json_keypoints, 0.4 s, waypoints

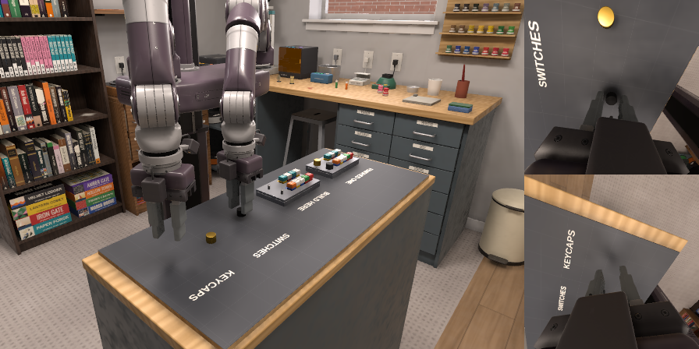R 417 -430 927, 0 0 -100, -87 -49 0, 30. L 386 -217 884, 0 0 -100, -100 0 0, 30. Base. Camera 917 -755 1283, -60 69 -40, 75 66 1
{"right": {"points": [416.2, -429.7, 1046.8, 438.2, -417.9, 926.8, 395.0, -442.4, 926.8]}, "left": {"points": [385.6, -217.2, 1003.7, 361.1, -217.0, 883.6, 411.2, -216.8, 883.9]}, "base": [0.0, 0.0, 0.000]}

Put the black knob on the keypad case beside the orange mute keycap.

{"right": {"points": [416.2, -429.8, 1046.7, 438.1, -417.9, 926.8, 395.0, -442.5, 926.7]}, "left": {"points": [385.4, -216.6, 991.2, 361.1, -216.6, 871.0, 411.2, -216.4, 871.4]}, "base": [-0.2, 0.2, 0.000]}
